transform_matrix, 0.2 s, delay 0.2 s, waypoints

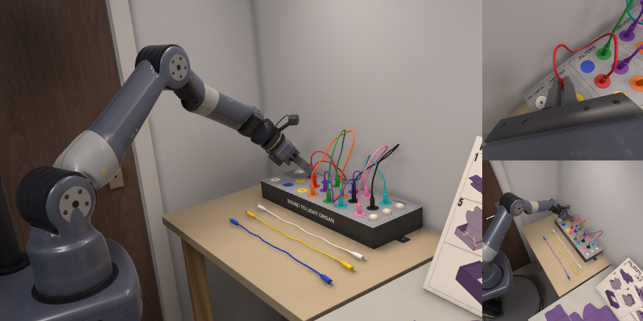R 726 243 80, 67 -18 -72, -27 -96 -1, 9. Base. Camera 61 -956 554, 34 89 -30, 91 -39 -11
matrix: 0.690 -0.269 0.671 0.726 -0.197 -0.963 -0.184 0.243 0.696 -0.005 -0.718 0.080; gripper: 0.009
base: 0.000 0.000 0.000

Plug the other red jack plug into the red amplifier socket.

matrix: 0.701 -0.268 0.660 0.726 -0.199 -0.963 -0.180 0.243 0.685 -0.005 -0.729 0.074; gripper: 0.000
base: -0.001 0.000 0.000
